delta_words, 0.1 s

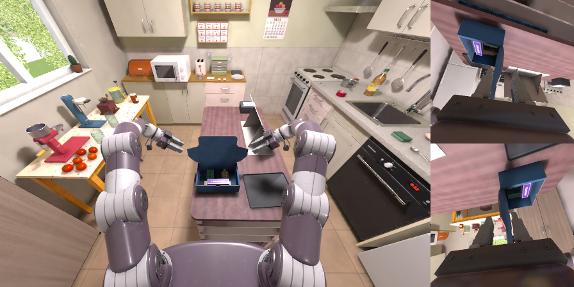R 213 553 549, -74 67 7, -8 2 -100, 40. L -190 555 555, 73 68 6, -9 0 100, 40. Base. Camera 1647, 0 69 72, 100 0 0

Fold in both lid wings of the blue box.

R right 0 L right 0
